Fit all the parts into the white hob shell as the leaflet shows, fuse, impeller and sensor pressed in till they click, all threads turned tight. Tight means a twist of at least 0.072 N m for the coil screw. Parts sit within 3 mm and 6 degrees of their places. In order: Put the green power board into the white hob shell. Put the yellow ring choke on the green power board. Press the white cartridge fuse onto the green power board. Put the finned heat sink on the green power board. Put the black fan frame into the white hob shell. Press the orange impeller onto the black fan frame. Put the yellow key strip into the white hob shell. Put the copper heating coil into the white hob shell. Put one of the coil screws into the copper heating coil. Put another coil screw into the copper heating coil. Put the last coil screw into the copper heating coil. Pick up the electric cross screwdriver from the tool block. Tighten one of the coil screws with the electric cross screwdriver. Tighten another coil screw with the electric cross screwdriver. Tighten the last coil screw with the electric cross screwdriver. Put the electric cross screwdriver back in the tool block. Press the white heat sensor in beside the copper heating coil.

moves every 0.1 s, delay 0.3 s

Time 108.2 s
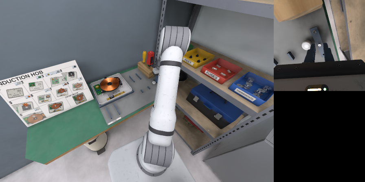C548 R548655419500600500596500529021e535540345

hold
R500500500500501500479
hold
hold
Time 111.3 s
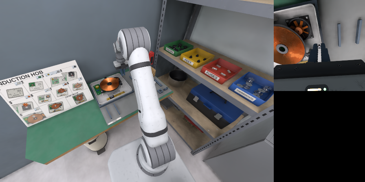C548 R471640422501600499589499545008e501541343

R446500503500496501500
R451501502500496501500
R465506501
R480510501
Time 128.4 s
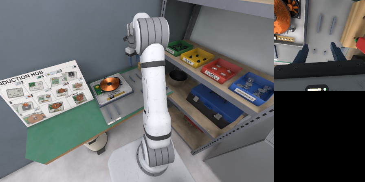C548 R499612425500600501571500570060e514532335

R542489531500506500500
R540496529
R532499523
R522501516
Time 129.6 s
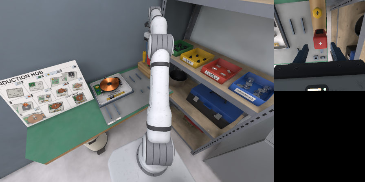C548 R530599447500600500585500553060e526550355

R500538501
R499533500
R500525500
R500513500
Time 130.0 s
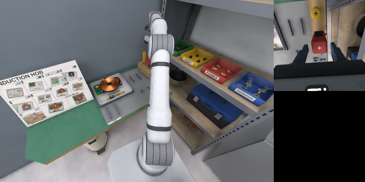C548 R530608448499600500585501553060e526550355

R500504500
R500500499
R500500499500500500461
hold
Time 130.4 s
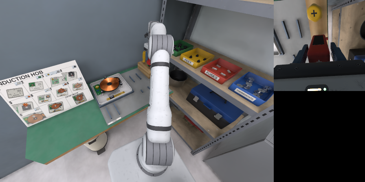C548 R530619448499600500585501553060e526551356

hold
hold
hold
hold
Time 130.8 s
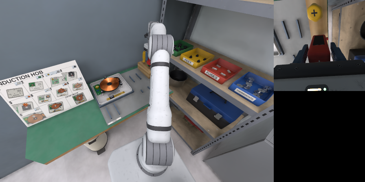C548 R530619448499600500585501553055e526551355

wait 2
R500492500
R500482500
R500468500
R500457500
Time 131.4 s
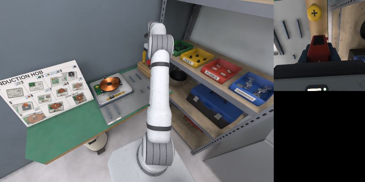C548 R530619448499600500585501553042e526551355

R500454500
R497459499
R481470495
R463481491
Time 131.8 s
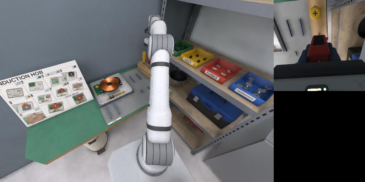C548 R530607448499600500585501553042e526550355

R450492487
R446499485
R444503485
R444503485500500500500
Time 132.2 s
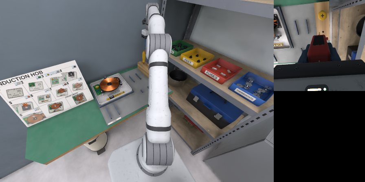C548 R522595446499600500585501553042e523549354

R444503485
R445502486
R444503486500500500500
R444503486
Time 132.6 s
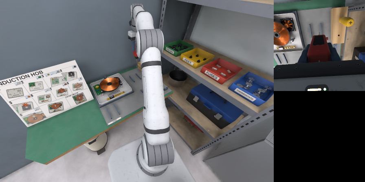C548 R499596440499600500585500553042e513543348

R444503485
R445503485
R445503486
R444503486
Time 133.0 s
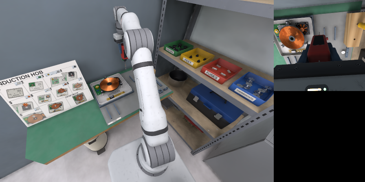C548 R475597435500600500585500553042e503543345

R446504486
R450505487500500500500
R461506490
R473506493
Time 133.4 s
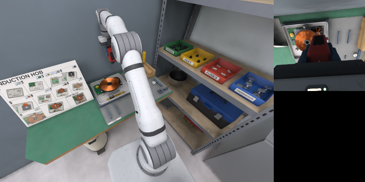C548 R452599429500600500585500553042e492546344

R487503496
hold
hold
hold
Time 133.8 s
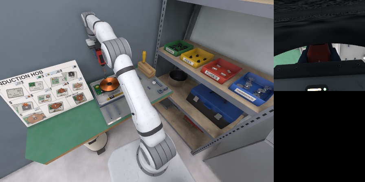C548 R435602424500600500585500553042e483551345

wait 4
R500504499
R500510499
R500511500
R500508500
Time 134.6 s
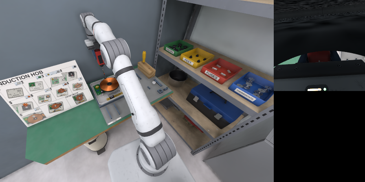C548 R434602424500600500585500553042e482551345

R501506500
R501506499
R500506499
R500506500
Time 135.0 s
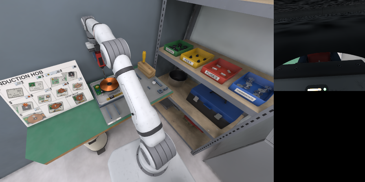C548 R434607424500600500585500553042e482551344

R500507501
R500507501
hold
hold
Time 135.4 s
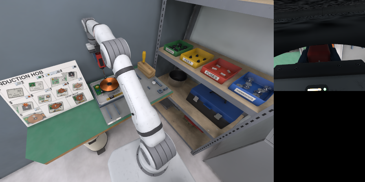C548 R434608424500600500585500553042e482551345

hold
R499507501
hold
hold
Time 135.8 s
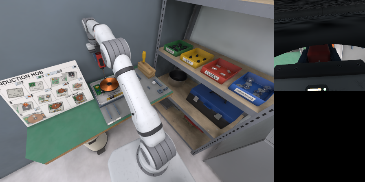C548 R434608424499600500585501553042e482551345

R500507501
hold
hold
R499507501
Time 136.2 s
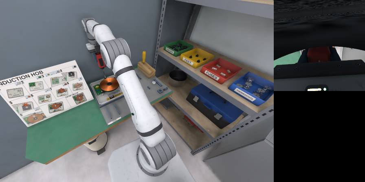C548 R434608424500600500585500553042e482551345

hold
hold
R500507500
hold
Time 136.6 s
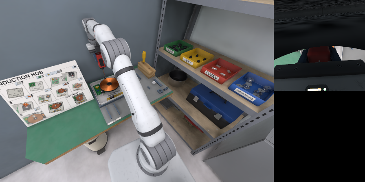C548 R434608424499600500585501553042e482551345

R500507501
R499507501
hold
hold
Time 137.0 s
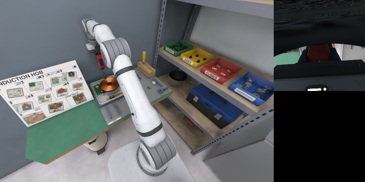C548 R434608424499600500585500553042e482550345

R500507501
R500507501
hold
hold
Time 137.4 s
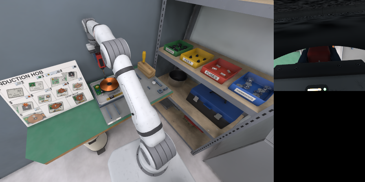C548 R434609424500600500585500553042e482551345

hold
R499507500
hold
hold
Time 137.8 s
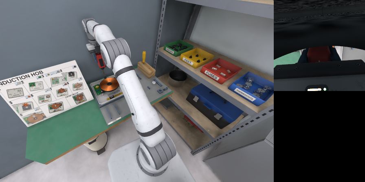C548 R434609424499600500585501553042e482551345

R500507501
hold
hold
hold
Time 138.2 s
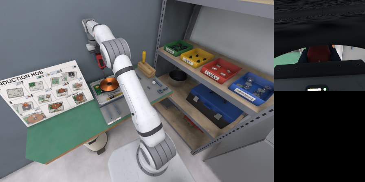C548 R434609424500600500585500553042e482551345

hold
R499507500
hold
hold
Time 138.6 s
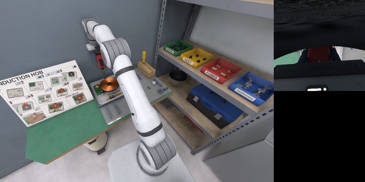C548 R434609424499600500585500553042e482551345

hold
hold
hold
hold
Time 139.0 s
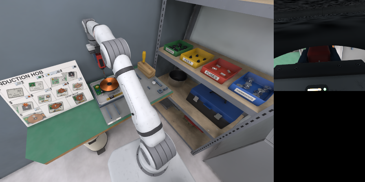C548 R434609424500600500584500554042e482551345

hold
R499503501
R500500501500501500500
R500499501500497500500
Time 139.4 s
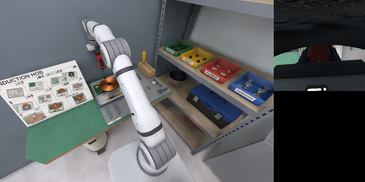C548 R434609424500600500584500555042e482551345

R500498500500492500500
R500497500
R500495500501497500500
R500493500
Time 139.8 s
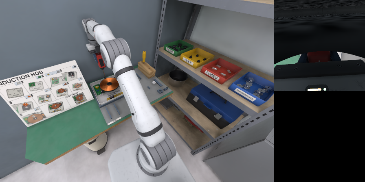C548 R434609424500600500582500557042e482551345

R500493499
R500495499
hold
hold
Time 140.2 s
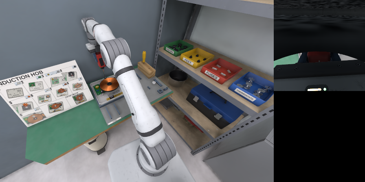C548 R434608424500600500579500561042e482551344

hold
R501492492
R501486482
R502485466500502500500
R502490455499503500500
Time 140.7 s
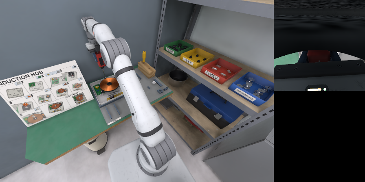C548 R434607424500600500579500561042e483550344

R503495448499504500500
R503497447500504500500
R503498448500504500500
R502498452499503500500
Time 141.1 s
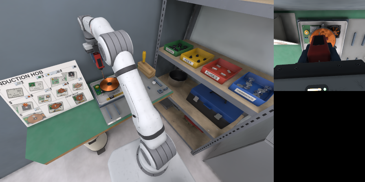C548 R434603412500600500581500559042e486540334

R502498463499502500500
R501498475499502500500
R501499487
hold
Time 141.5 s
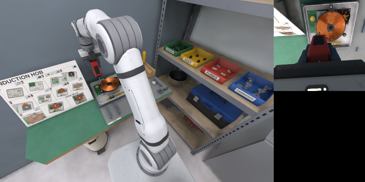C548 R435602388499600500584501554042e493526315

R500499500
hold
R500499500
R499504500501500499500
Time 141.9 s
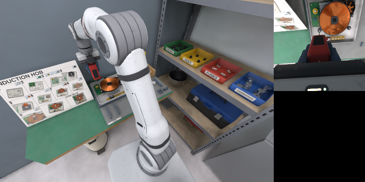C548 R435602383499600499585501553042e494525313

R499510500
R499511499
R500509499
R500507500
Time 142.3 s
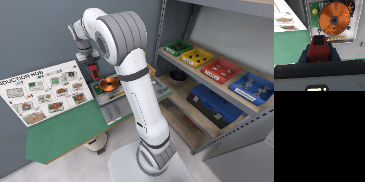C548 R435604384500600500585500553042e493525313

R500507500
R501506500
R501505500
R500506500
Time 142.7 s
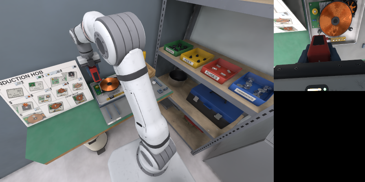C548 R435608384500600500585500553042e493526314

hold
hold
hold
hold
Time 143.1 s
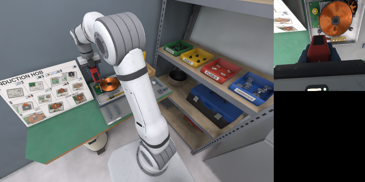C548 R435608384500600500585500553042e492526315

R500506501
hold
R500506500
R500506500
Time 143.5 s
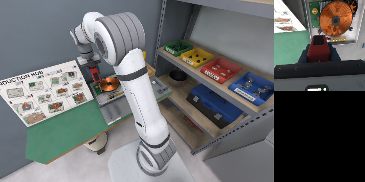C548 R435608384500600500585500553042e492526315

hold
R500506501
hold
hold
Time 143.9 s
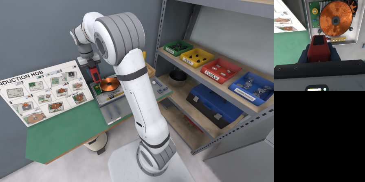C548 R435608384500600500585500553042e492526315

R500506500
hold
hold
R500506501
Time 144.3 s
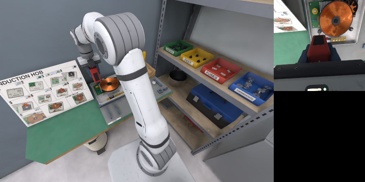C548 R435609384500600500585500553042e492526315

hold
hold
R500506500
hold
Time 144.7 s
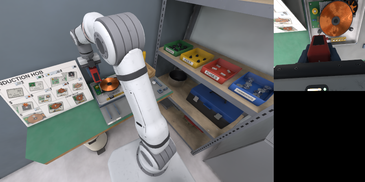C548 R435609384500600500585500553042e492526315

R500506500
hold
hold
R500506501
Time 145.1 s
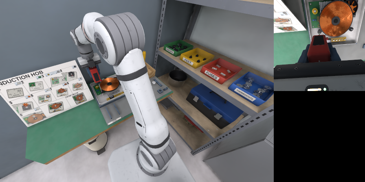C548 R435609384500600500585500553042e492526315

hold
hold
R500506500
hold
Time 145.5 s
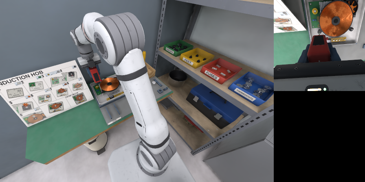C548 R435609384500600500585500553042e492526315

hold
hold
R500507500
hold
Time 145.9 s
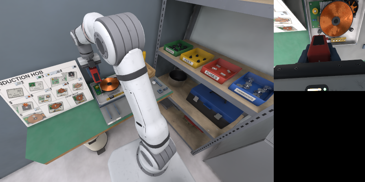C548 R435609384500600500584500554042e492526315

hold
hold
hold
R500507501
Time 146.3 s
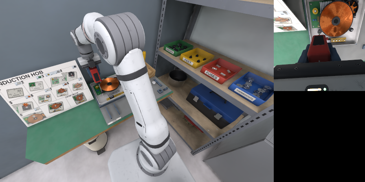C548 R435609384500600500584500554042e492526315

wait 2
R500503501
R500500500501500500500
R500499500501495500500
R500498500501491500500
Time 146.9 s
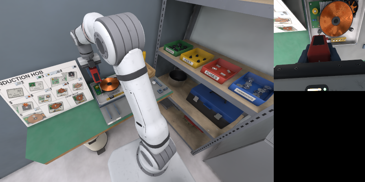C548 R435609384500600500584500554042e492526315

R500497501500493500500
R500495501
R500494500
R500493499
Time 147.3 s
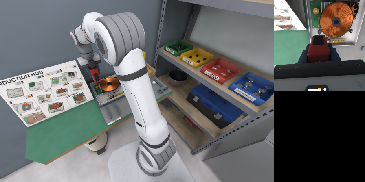C548 R435609383500600500581500559042e493526314

R500495499
R501497500
hold
hold
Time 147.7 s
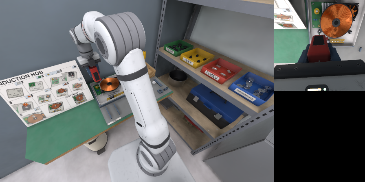C548 R435607384500600500579500561042e493525314

R507492504
R515486509
R528487517500501500500
R538492523500503500500
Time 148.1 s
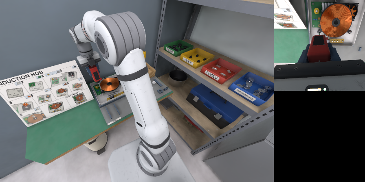C548 R435607384500600500579500561042e493525314

R544496527500504500500
R546498528500504500500
R544499527500504500500
R540499525500504500500
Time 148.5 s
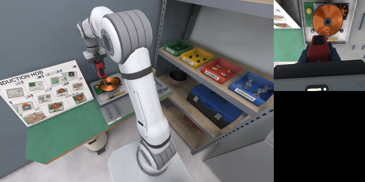C548 R445603390500600500581500559042e497524315

R532499519
R522499513501502500500
R511499507
R504499502
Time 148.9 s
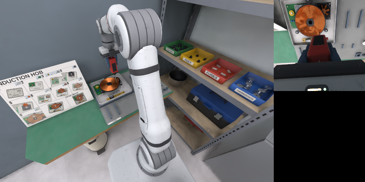C548 R464602401499600500584501554042e503525319

hold
hold
hold
hold
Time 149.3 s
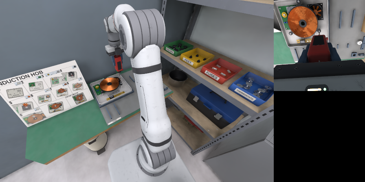C548 R470602405499600500585500553042e505525320

R499504500
R499509500
R499511500
R500509499
R500507499
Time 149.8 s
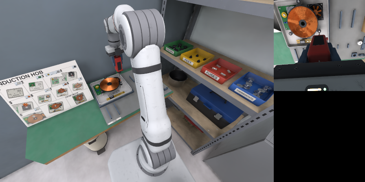C548 R470604405499600501585500553042e505525321

R500507500
R500506500
R500507500
hold
